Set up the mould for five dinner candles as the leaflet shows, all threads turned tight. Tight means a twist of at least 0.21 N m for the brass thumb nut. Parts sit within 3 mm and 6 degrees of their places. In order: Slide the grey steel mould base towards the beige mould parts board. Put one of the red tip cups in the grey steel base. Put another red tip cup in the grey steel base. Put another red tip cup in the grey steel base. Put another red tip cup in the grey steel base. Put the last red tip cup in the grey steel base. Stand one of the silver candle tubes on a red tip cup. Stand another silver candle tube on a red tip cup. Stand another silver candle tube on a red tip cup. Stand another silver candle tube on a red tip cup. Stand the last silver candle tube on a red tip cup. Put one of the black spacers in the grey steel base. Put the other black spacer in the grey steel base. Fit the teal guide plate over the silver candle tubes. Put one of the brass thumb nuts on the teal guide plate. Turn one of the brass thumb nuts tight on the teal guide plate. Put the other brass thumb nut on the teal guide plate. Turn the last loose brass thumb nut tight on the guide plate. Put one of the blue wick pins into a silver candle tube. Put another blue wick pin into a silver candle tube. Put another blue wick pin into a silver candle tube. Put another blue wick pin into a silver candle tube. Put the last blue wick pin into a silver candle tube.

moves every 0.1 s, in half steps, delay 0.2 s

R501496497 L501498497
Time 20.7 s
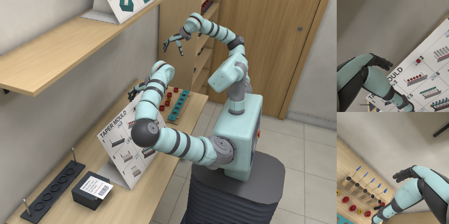C537 R512671603500600500408500540081t513490603i518589604m503590605e597660615 L477682504500600500592500460081t513510603i518411604m503410605e486654422

hold
R501498495497502502500
R498500489491504505500 L503496498
R494502485485506506500 L503496498
R492502482479510508500
R489502477473514509500e502498499
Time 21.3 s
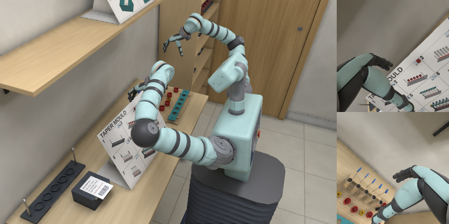C537 R512671602498600495409500542081t513490603i518589604m503590605e597661615 L477682504500600500592500460081t513510603i518411604m503410605e486654422

R486502471465516511500e506498499
R485500467459520513500e505504501
R485498462451524511500e504506502
R483496459442528511500e505504501
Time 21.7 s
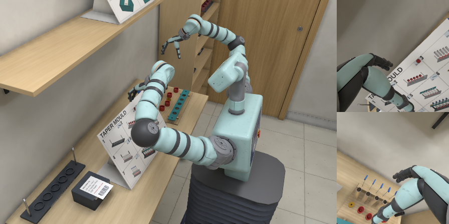C537 R508672596489595472414505551081t513490603i518589604m503590605e599661615 L477682504500600500592500460081t513510603i518411604m503410605e486654422

R480490458434532511500e508506502
R480484458426534509500e508506502
R479478461417538505500e509510504
R480472466408542501500e508508502
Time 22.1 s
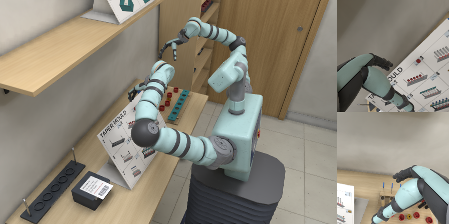C537 R503670586472572437427526563081t513490603i518589604m503590605e600662616 L477682504500600500592500460081t513510603i518411604m503410605e486654422

R480468474400544496500e510506501
R479462484390546490500e511508503
R479460496382546486500e511508503
R482462508378546481500e510508501
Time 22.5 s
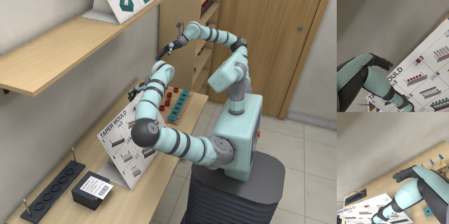C537 R497663579447516417447570547081t513490603i518589604m503590605e603664616 L477682504500600500592500460081t513510603i518411604m503410605e486654422

R482466525373544477500e513510502
R483472538366544474500e510510501
R485482550363542472500e512506500
R489494560358538472500
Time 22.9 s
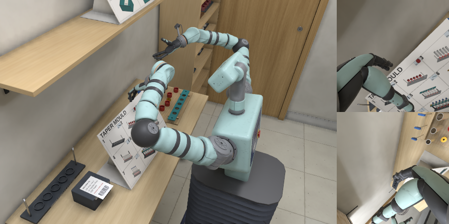C537 R492653584420461455467592478081t513490603i518589604m503590605e606666616 L477682504500600500592500460081t513510603i518411604m503410605e486654422

R494504564355536474500
R498518568356536476500
R502530571358536479500
R507540568358534484500
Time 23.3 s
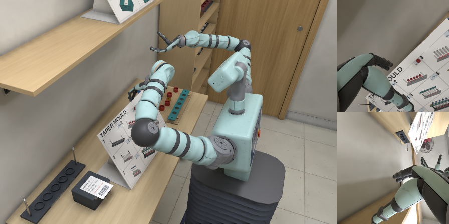C537 R488654601408471526465532412081t513490603i518589604m503590605e610667616 L477682504500600500592500460081t513510603i518411604m503410605e486654422

R512548565361534489500
R518552562367538495500
R522556557373540498500
R526558552381542503500
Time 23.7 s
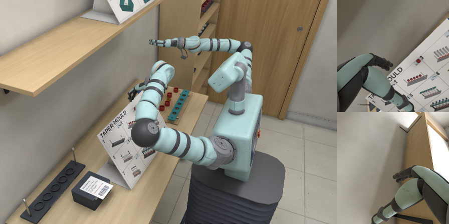C537 R490667617419529551442447438081t513490603i518589604m503590605e613670617 L477682504500600500592500460081t513510603i518411604m503410605e486654422

R529560546390542507500
R530560538400544508500
R532556535411544506500
R533554529421544507500
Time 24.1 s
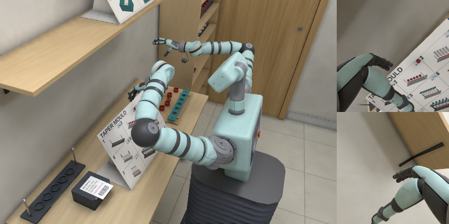C537 R496682628432567530437426521081t513490603i518589604m503590605e616671616 L477682504500600500592500460081t513510603i518411604m503410605e486654422

R533550525431542508500
R532544518440540508500
R531538514450536506500
R528532512461532504500
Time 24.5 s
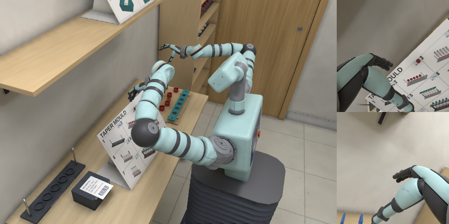C537 R504695635434574509457453577081t513490603i518589604m503590605e618672616 L477682504500600500592500460081t513510603i518411604m503410605e486654422

R523526507468526505500
R519520505476520503500
R513512502484514500500
R507506500491508501500
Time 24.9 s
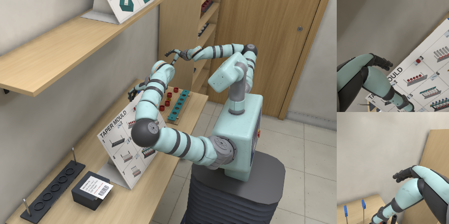C537 R509702637432573502478477595081t513490603i518589604m503590605e619672615 L477682504500600500592500460081t513510603i518411604m503410605e486654422

R503500498
hold
hold
hold
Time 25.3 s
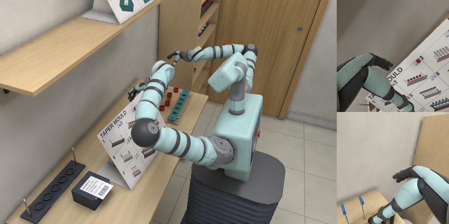C537 R510704638432573501483483597081t513490603i518589604m503590605e619672615 L477682504500600500592500460081t513510603i518411604m503410605e486654422

hold
R502494496
R501492495
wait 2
R502496496
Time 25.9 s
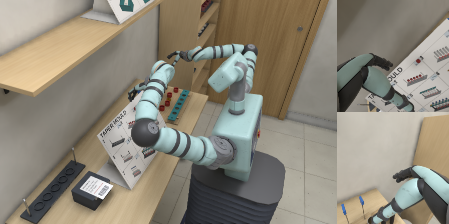C537 R510704638432573501483483597081t513490603i518589604m503590605e619672615 L477682504500600500592500460081t513510603i518411604m503410605e486654422

R502486496e498492501 L502488496e510484497
R505468497e500476500 L504472495501500502500e523454491
R505454497501500502500e500462500 L506456494e529438490
R504454495e496458500 L506454494e525440495
R501464497e492462502 L501464497e517450497
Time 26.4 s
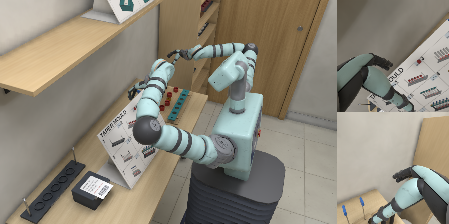C537 R511699638432573501483483597081t513490603i518589604m503590605e620667615 L477678504500600500592500460081t513510603i518411604m503410605e491645420

R497480499e491478505 L496482500e512464500
R495498499499500498500e492508510 L494498501499500498500e504484502
hold
hold
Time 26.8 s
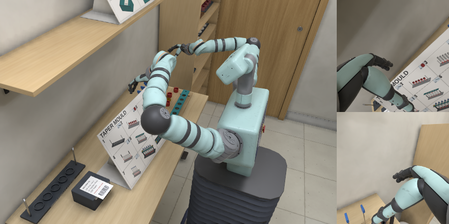C537 R511693637432573501483483597081t513490603i518589604m503590605e619663616 L477672504500600500592500460081t513510603i518411604m503410605e493637420

hold
hold
B500500502
L502496496 B500501508
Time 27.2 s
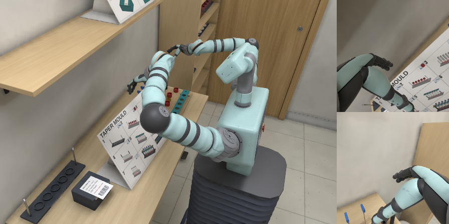C537 R510694638432573501483483597081t513490603i518589604m503590605e619664616 L477672504500600500592499460081t513510603i518411604m503410605e493637420

B500501517
B501502526
B501503535
B501504544
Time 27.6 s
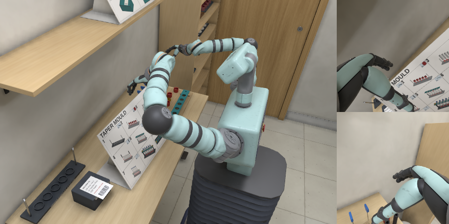C537 R505694634432573499480483596081t513490603i518589604m503590605e612664617 L477672500500600500593499464081t513510603i518411604m503410605e496637415

B501504551
R503494497 B502505558
B502505564
B502505569
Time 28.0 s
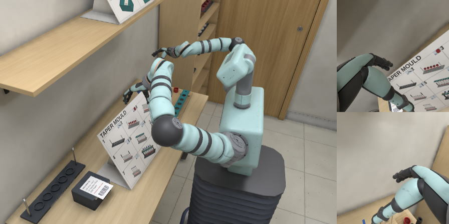C537 R483694619433573489466483593081t513490603i518589604m503590605e590664617 L474672482500600500597499477081t513510603i518411604m503410605e507637400

B502506573
B502507577
B502506578
B502506579
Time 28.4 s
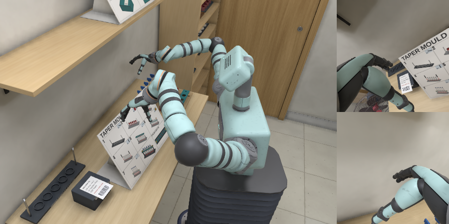C537 R455694591437573474447483583081t513490603i518589604m503590605e559664612 L476672455501600500600499499081t513510603i518411604m503410605e527637381

B501507578
B501507577
B502506574
B502505570
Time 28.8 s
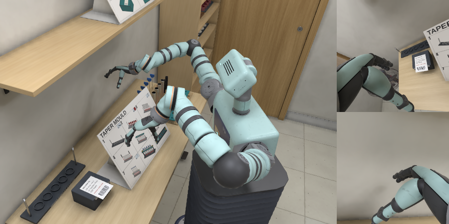C537 R431694552445573460428483567081t513490603i518589604m503590605e528664598 L486672426501600500597499524081t513510603i518411604m503410605e553637367

B502505565
B502505560
B501504553
B501504545
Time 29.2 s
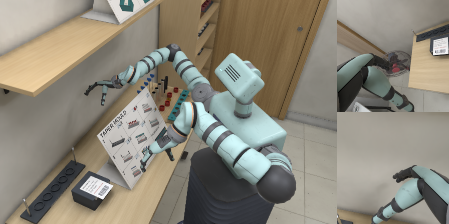C537 R419694515455573449415483551081t513490603i518589604m503590605e504664581 L499672403501600500590499544081t513510603i518411604m503410605e576637360

B501503537
B501502529
B500502520
B500501510
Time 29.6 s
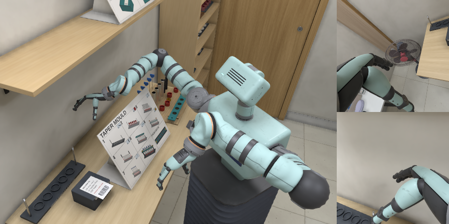C537 R416693491462573444409483539081t513490603i518589604m503590605e492664569 L510672390500600500583500555081t513510603i518411604m503410605e591637358

hold
hold
hold
hold
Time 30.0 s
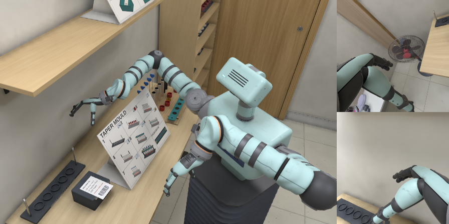C537 R416694486464573443408483536081t513490603i518589604m503590605e491664567 L513672388500600500582499558081t513510603i518411604m503410605e593637358

hold
hold
E493499
E474495
E444490
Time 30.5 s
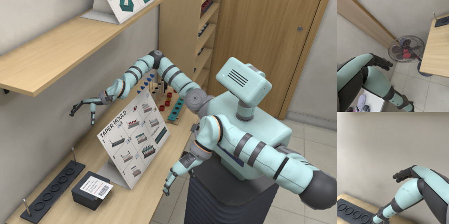C537 R416694486464573443408483536081t513490603i518589604m503590605e491664567 L513672388501600500582499557081t513510603i518411604m503410605e593637358

E412484
E384480
E364476
E353474
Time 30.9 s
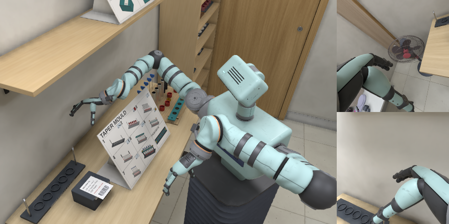C537 R416694486464573443408483536081t513490603i518589604m503590605e491664567 L512672388501600500582499557081t513510603i518411604m503410605e593637358

E353474
E363476
E384479
E414484
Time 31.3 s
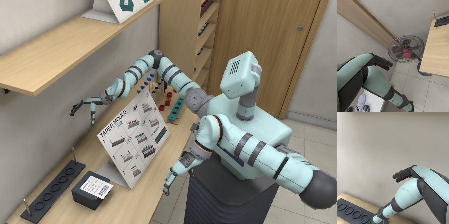C537 R416694486464573443408483536081t513490603i518589604m503590605e491664567 L513672388501600500582499557081t513510603i518411604m503410605e593637358

E448491
hold
hold
hold
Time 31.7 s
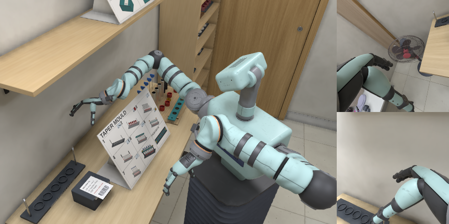C537 R416694486464573443408483536081t513490603i518589604m503590605e491664567 L513672388501600500582499558081t513510603i518411604m503410605e593637358

hold
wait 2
R500500497503500494500t500502501i500498501m500498500
R497504494507500490500t500507501i500493501m500492500
R494504492508500489500t500511501i500489501m500488500
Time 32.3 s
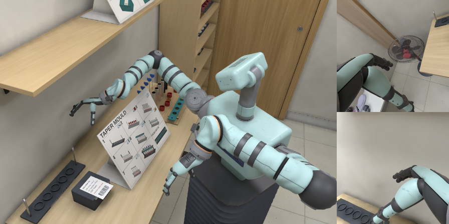C537 R416694486464574443408484536081t513490603i518589604m503590605e490664567 L513672388501600500582499557081t513510603i518411604m503410605e593637358

R494504492507498487500t500512500i500488500m500488500
R494504492507498487500t500512500i500489500m500488500
R494504494508500489500t500512500i500489500m500488500
R496506493508500489500t500513500i500488500m500488500
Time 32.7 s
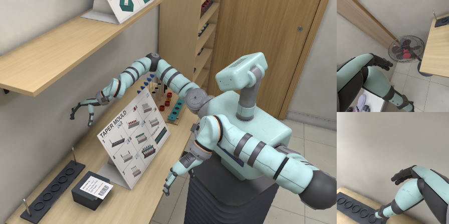C537 R414696484473581448407491535059t513503604i518575605m503576605e486667564 L512672388501600500582499557081t513510603i518411604m503410605e593637358

R497506492507500487500t500513500i500489500m500488500
R496504493507500487500t500511500i500488500m500488500
R493504493508500489500t500510500i500488500m500488500
R494506492508498489500t500509500i500494500m500495500
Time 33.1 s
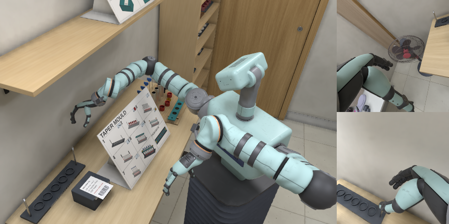C537 R413698483480585452406498534034t513516605i518563606m503563605e482670560 L513672388501600500582500557081t513510603i518411604m503410605e593637358

R496506493508498489500t500503500i500495500m500495500
R496504493508500489500t500503500
R496504493507500487500t500503499i500495499m500497499
R496506493507500487500t501514496i500490497m500494498
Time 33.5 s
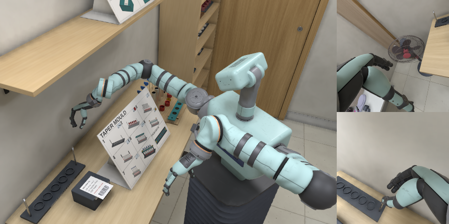C537 R411700482489590457406504533017t513524605i518554606m504554606e477672555 L512672388501600500582500557081t513510603i518411604m503410605e593637358

R494506492507500490500t500502499i500498499m500499499
R494506492507500490500t500499501i500503501m500501501
R494504492507498487500
R496504493507498487500t500497501i500503501
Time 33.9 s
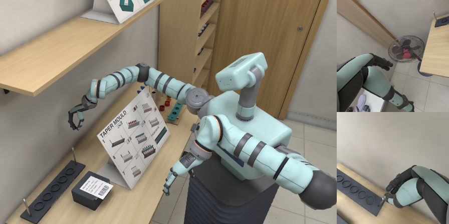C537 R409703480498593462407511534005t513531603i518548604m504550604e474674549 L513672388501600500582500558081t513510603i518411604m503410605e593637358

R496506493508500489500
R496506493508500489500
R494504492508500489500
R494506492508500489500
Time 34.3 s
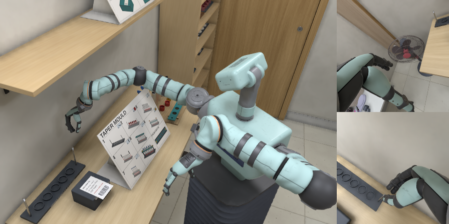C537 R408705479508594468408519534013t513527604i518552605m503552606e470675543 L513672388501600500582500558081t513510603i518411604m503410605e593637358

R494506492508500489500
R496506493507500487500
R496506493507498487500
R494506494508498489500
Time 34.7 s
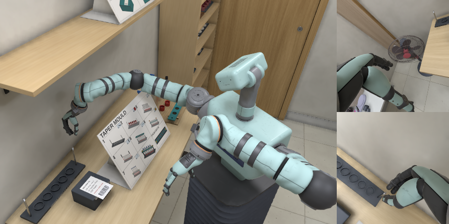C537 R406707477517595474410526535013t513527604i518552605m503552606e468675536 L512672388501600500582500558081t513510603i518411604m503410605e593637358

R496504493507500490500
R494506492507500490500
R494506492508500489500
R496506493508500489500
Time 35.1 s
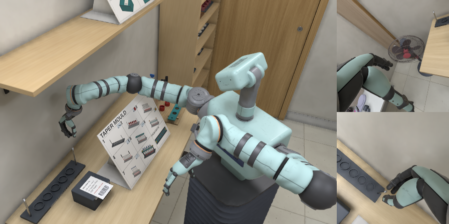C537 R405709476526594479412532536013t513527604i518552605m503552606e466676528 L513672388501600500582500558081t513510603i518411604m503410605e593637358

R497504494507498490500
R500502497
hold
hold
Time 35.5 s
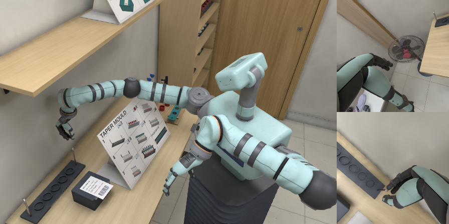C537 R403711475534593485415538537013t513527604i518552605m503552606e464676521 L512672388501600500582499558081t513510603i518411604m503410605e593637358

hold
hold
Re500484494
Re504466499
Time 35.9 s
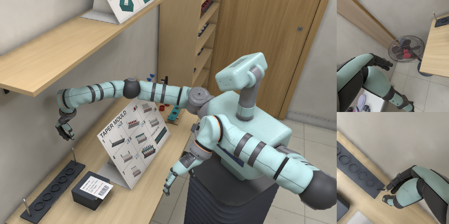C537 R403711475534593485415537537013t513527604i518552605m503552606e464676521 L513672388500600500582500557081t513510603i518411604m503410605e593637358

Re504460496
Re504464493
Re506466489
Re506468486
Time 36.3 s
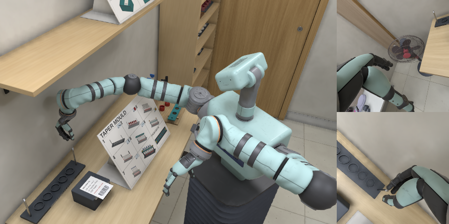C537 R403711475534593485415537537013t513527604i518552605m503552606e466668521 L513672388501600500582499558081t513510603i518411604m503410605e593636358

R503498500e510456482 Le497504500
Re512438476
Re511460483
hold
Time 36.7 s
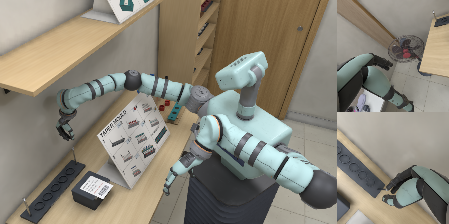C537 R403711475534593485415537537013t513527604i518552605m503552606e468660519 L512672388501600500582499558081t513510603i518411604m503410605e593637358

hold
hold
hold
hold
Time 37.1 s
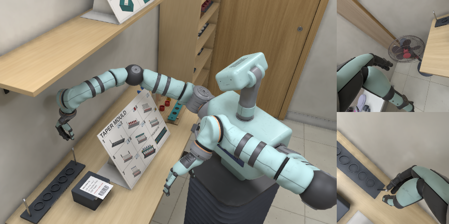C537 R403711475534593485415537537013t513527604i518552605m503552606e468657519 L513672388500600500582500557081t513510603i518411604m503410605e593637358

R504524499501500499500
R507556499
R506576500
R504584501
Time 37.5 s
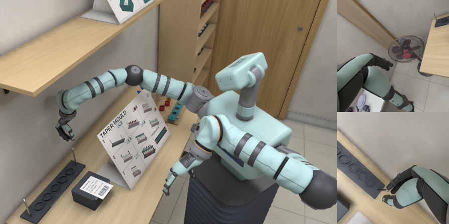C537 R403715475535593485415538537013t513527604i518552605m503552606e468660519 L513672388501600500582499557081t513510603i518411604m503410605e593637358

R504584501e489532489
R501574501
R503552500
R504530501
